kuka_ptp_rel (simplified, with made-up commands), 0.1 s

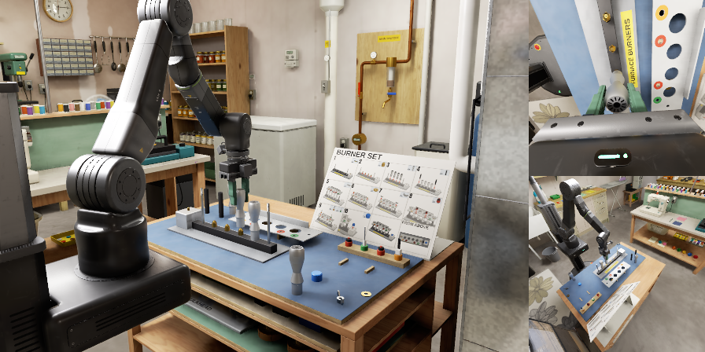R joints -19 41 94 0 45 -67, 520 90 156, 0 0 -100, 100 -6 0, 35. Torso joints 479. Base. Camera -365 -853 524, 71 67 -22, 68 -73 -2

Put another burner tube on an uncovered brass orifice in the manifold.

PTP_REL {A1 0.11, A2 0.52, A3 0.20, A4 0.00, A5 -0.72, A6 -0.11}
GRIP(30.2)
